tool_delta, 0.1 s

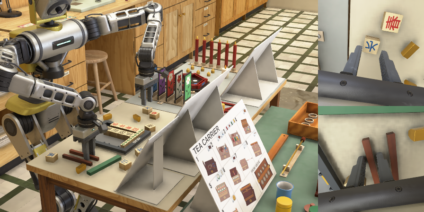R -252 864 1530, -1 100 0, -49 0 -87, 23. L -53 822 1926, 0 100 0, -55 0 -83, 35. Base. Camera 879, 0 40 92, 100 0 0

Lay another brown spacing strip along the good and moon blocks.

R501500500500500500484 L500500500 B500500500
